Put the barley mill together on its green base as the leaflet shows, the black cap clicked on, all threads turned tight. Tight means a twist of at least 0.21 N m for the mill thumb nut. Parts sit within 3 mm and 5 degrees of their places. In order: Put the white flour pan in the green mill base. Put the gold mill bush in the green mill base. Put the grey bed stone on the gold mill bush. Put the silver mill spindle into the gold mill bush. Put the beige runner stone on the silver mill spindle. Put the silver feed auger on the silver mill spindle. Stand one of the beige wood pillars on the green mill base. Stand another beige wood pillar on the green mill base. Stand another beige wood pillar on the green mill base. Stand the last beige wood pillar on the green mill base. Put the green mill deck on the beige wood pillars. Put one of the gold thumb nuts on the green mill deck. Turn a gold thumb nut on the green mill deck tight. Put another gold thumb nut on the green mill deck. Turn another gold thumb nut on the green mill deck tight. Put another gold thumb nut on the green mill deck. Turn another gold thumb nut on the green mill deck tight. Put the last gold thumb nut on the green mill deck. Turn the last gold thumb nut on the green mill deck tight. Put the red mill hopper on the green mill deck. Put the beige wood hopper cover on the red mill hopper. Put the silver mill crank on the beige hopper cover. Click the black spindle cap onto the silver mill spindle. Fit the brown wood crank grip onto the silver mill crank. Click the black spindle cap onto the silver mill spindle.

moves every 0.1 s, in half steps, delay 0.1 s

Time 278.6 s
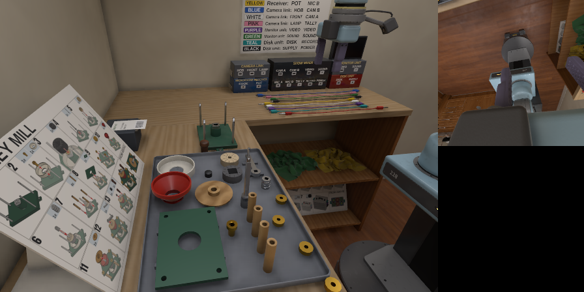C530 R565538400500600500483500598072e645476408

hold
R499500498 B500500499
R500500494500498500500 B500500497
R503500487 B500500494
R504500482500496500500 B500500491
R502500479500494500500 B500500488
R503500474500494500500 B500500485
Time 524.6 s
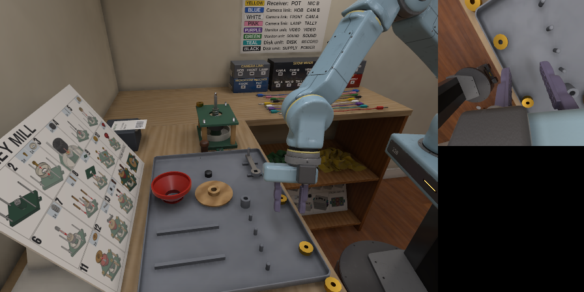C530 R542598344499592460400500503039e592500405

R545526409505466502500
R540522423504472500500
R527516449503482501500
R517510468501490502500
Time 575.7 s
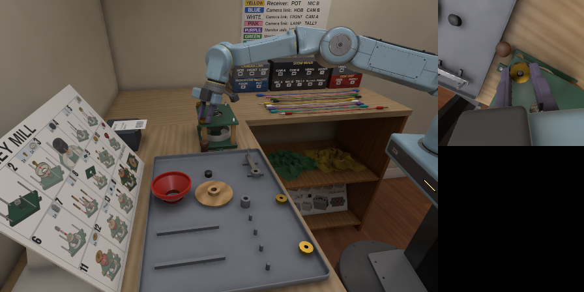C530 R487588437476594474428500569025e580532442

R493500495500552500500e505460463
R496500497500522500500
hold
hold
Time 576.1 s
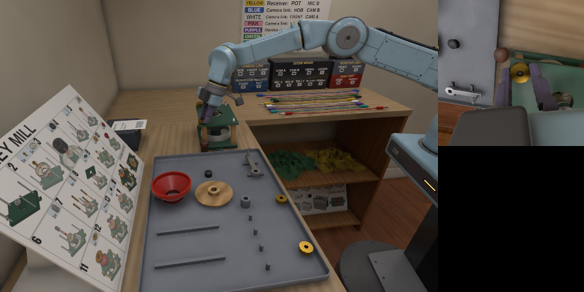C530 R486588437469594482451500587025e581524436

R494500497500536500500
R491500496500570500500
R491500496500564500500
R495500498500534500500
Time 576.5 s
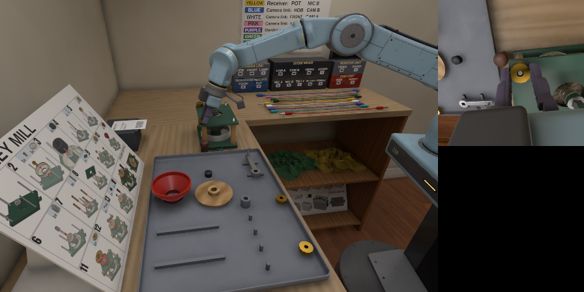C530 R485589437466594492479500598025e581521432

hold
hold
R496500497500518500500
R495498498500532500500
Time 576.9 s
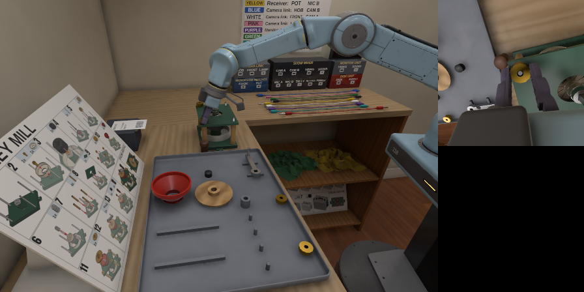C530 R485589437465594496488500599025e581521429

R495498498500524500500
hold
hold
R497498499500504500512
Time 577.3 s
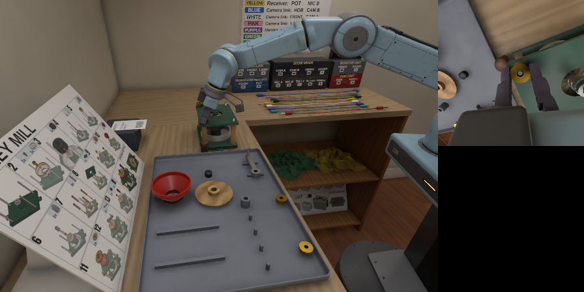C530 R484589437465594500500500600025e580521426

hold
hold
R500502500
hold
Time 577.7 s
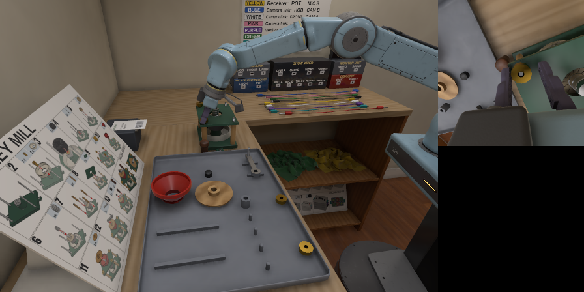C530 R484588437465594500502500600037e580521426

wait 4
R501502502
hold
hold
R501496497
R501490493
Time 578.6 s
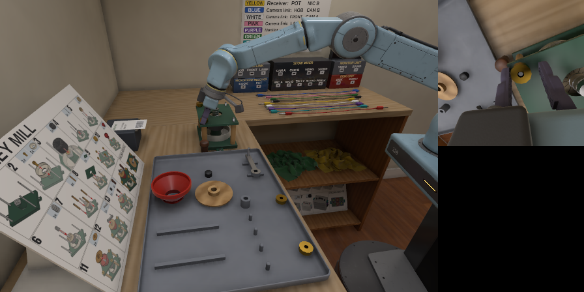C530 R484589437465594500502500600037e580521426

R499480494
R502472495
R513466482
R526466456500498500500
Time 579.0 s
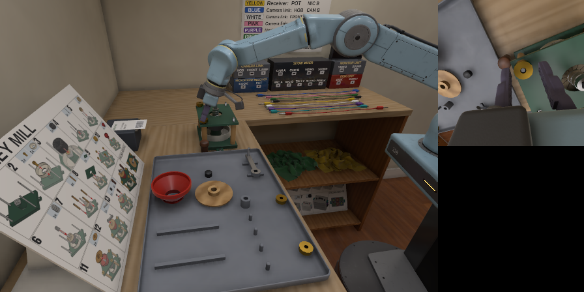C530 R484585436465594500502500600037e581519425

R540488428501496497500
R552512407500496496500
R558524399500496496500
R561524400500494496500
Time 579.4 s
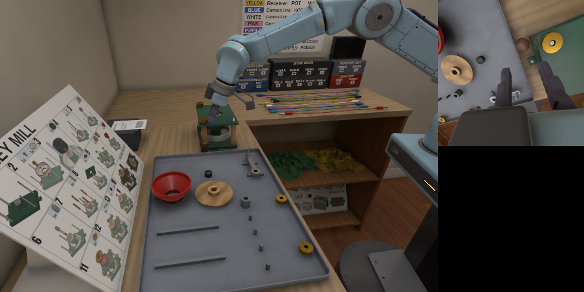C530 R493582421467594500500500600037e586507417

R558524399500494496500
R557526397500496496500
R560526398500496496500
R559524401501494497500
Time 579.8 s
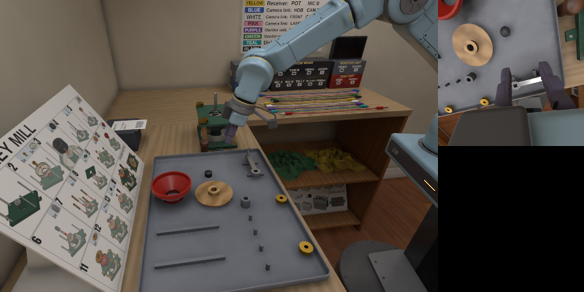C530 R506588399470595499496500600037e592500404

R560524398500494496500
R559524396500496496500
R558524399500496496500
R559526396500494496500
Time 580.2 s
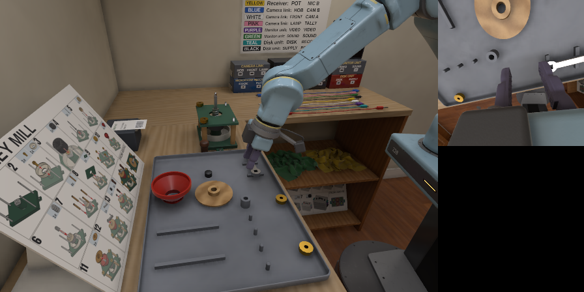C530 R519593378472596498493500600037e598496391

R559526396501494497500
R558526399501496497500
R558524402500496496500
R557524400500494496500
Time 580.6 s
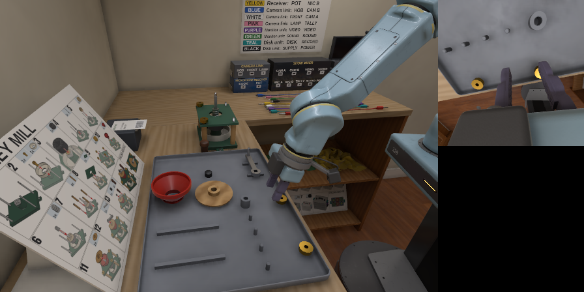C530 R532599356474597497489500599037e604497377

R553522406501494497500
R546520422501496497500
R531512449501498497500
R518508467
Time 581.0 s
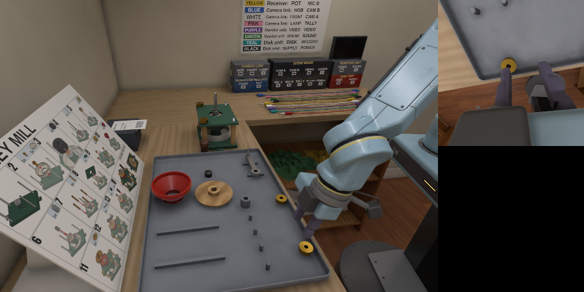C530 R543603336477597497485500599037e610500364

R510504485
hold
hold
R498500501
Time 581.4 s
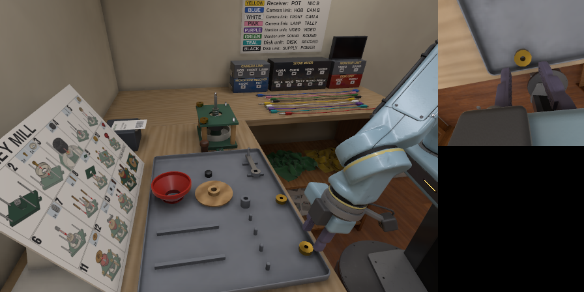C530 R546604332478597497485500599037e611501362

hold
R498508501
R496516500
R494526501
R492530502
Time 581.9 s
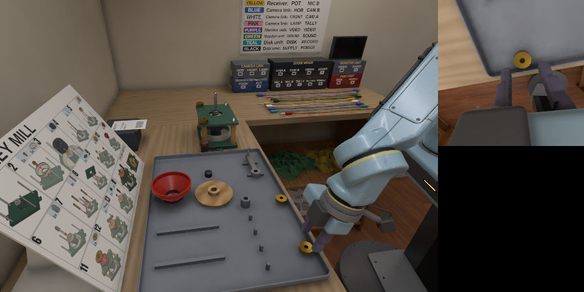C530 R545606332478597497485500599037e610502361

R492526502
R496516500
R497512502
R497512504
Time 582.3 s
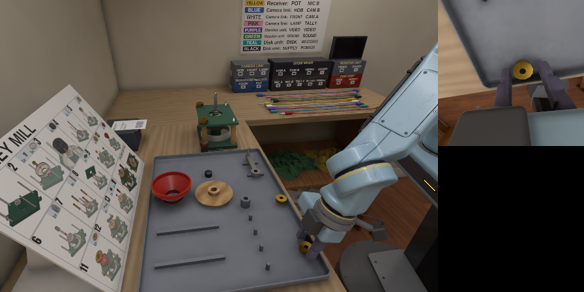C530 R544611332478597497485500599037e608506361

hold
hold
R500500500500500500486
hold
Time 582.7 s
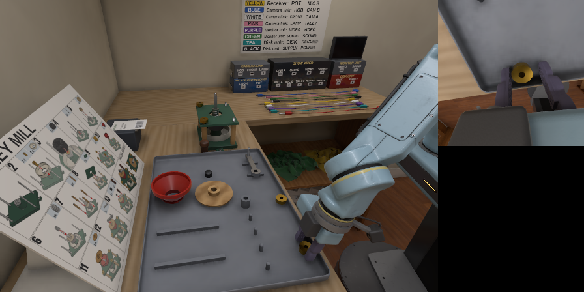C530 R544613333478597497485500599037e607507361

hold
hold
hold
hold
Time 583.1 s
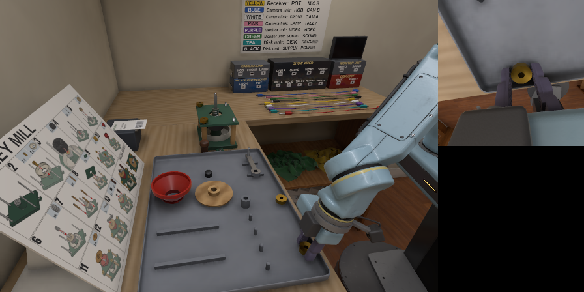C530 R544613333478597497485500599027e607507361

R500500500500500500494
hold
hold
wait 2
R500488500
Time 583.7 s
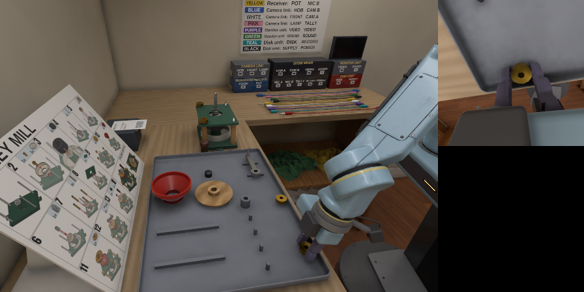C530 R544613333478597497485500599027e607507361

R499474503
R497456515
R491448533500498500500
R485456559500490500500
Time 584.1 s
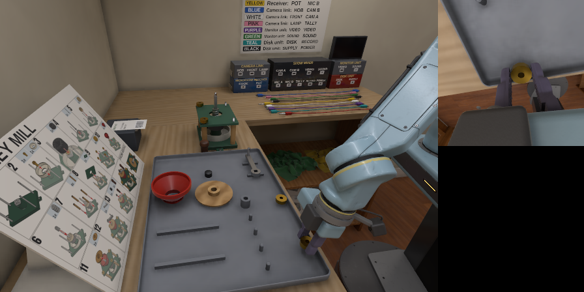C530 R543608334478597497485500599027e608503363

R480470580500484500500
R475476599500482500500
R472478607500482500500
R473478609499482498500
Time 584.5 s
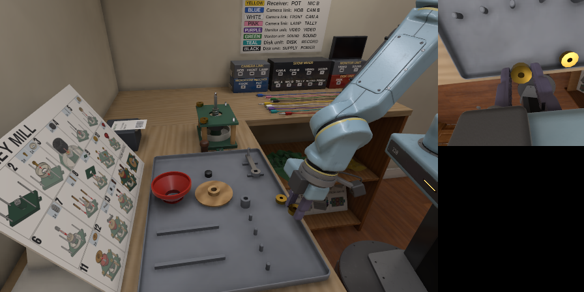C530 R539600350478597494475500597027e605495377

R471476610500482500500
R472478611500482500500
R472478611500484500500
R472478614500484500500
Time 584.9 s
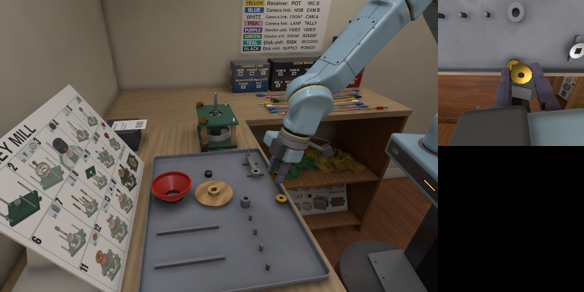C530 R533595374479597491462500593027e601491397

R473478609500482500500
R471478610500482500500
R471478610500484500500
R471478610500484500500
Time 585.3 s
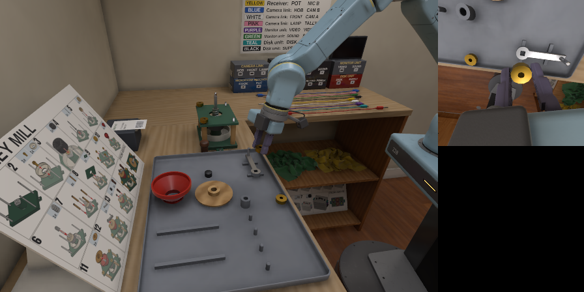C530 R528591395480597489452500587027e599490416

R473478609500482500500
R472478611500482500500
R472478611500484500500
R472478611500484500500
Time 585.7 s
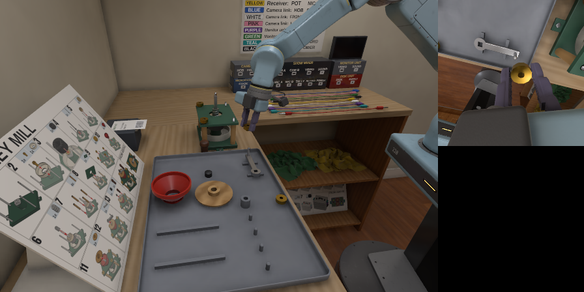C530 R520585422482597486439500579027e598492433

R473480609500482500500
R471478612500482500500
R471478612500482500500
R471478610500482500500
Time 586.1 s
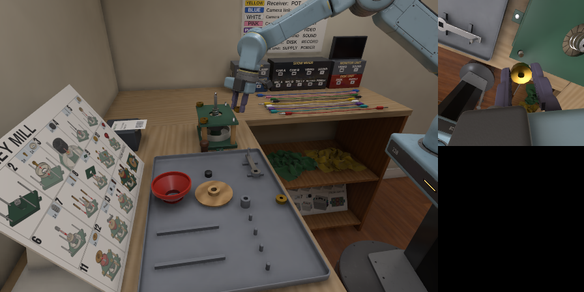C530 R514581446484597484429500571027e597499447

R473480609500482500500
R475484596500484500500
R479492582500484500500
R485512559500490500500
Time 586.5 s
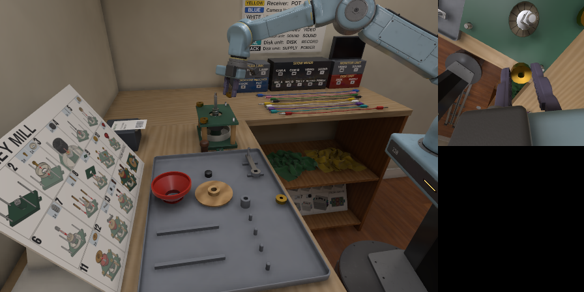C530 R508576469487597482421501561027e593513457

R490532540
R495536519
R498530508
R498516501501500502500
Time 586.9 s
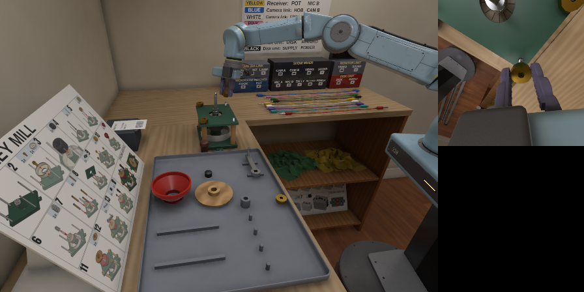C530 R506580478488597481418501557027e589525461

hold
hold
hold
R500506500
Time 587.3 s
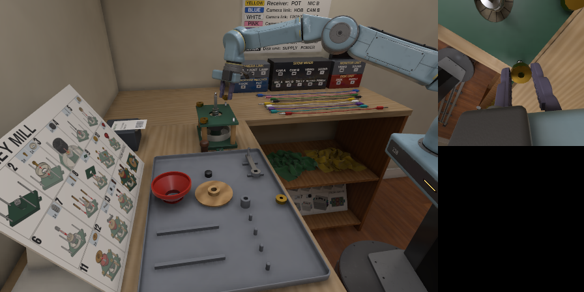C530 R506583479487597481418500557027e589526461

R500510500
R499510498500508500500
R499508498500516500500
R499506498500520500500
